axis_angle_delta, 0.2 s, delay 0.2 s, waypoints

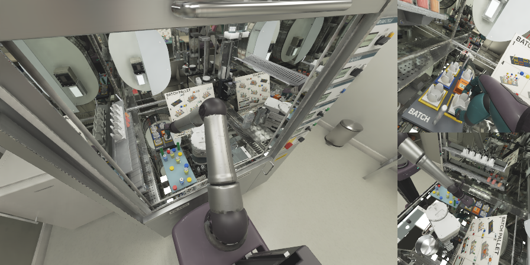R 725 52 65, 14 21 -97, 99 0 14, 23, tips 15 21 124, 15 73 126, 7 45 66, -10 42 59, -22 41 53. Base. Camera 17 119 785, 63 -29 -72, -42 -91 0

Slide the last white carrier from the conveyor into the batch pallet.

position: 0.2 0.6 -0.7; rotation: -0.63 0.52 -0.58 2.5; gripper: 0.8; thumb: 0.0 0.5 -0.1; index: 0.0 -0.5 -0.1; middle: 0.0 -0.1 0.1; ring: 0.0 0.0 0.1; little: 0.0 0.0 0.0
base: 0.0 -0.1 0.0
